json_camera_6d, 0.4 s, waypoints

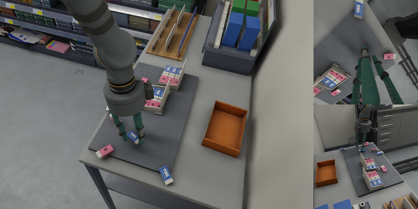R -69 93 664, 7 70 71, -25 70 -67, 44. Camera 1483, 4 -62 -78
{"arm": {"position": [-0.069, 0.093, 0.664], "rotation": [0.967, 0.130, -0.218, -0.245, 0.700, -0.671], "gripper": 0.044}}

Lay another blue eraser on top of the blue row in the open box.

{"arm": {"position": [-0.066, 0.098, 0.674], "rotation": [0.975, 0.104, -0.197, -0.212, 0.706, -0.676], "gripper": 0.044}}
